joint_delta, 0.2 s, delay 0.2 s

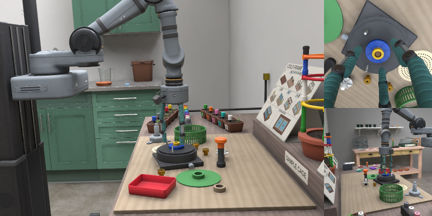R joints 14 -18 48 126 -1 7 -87, 508 -11 102, 0 0 -100, -100 1 0, 68. Torso joints 883. Base. Camera 514 -1223 439, -4 98 -18, 100 4 -4

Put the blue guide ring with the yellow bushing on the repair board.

R500499539487511469506482 B500500500
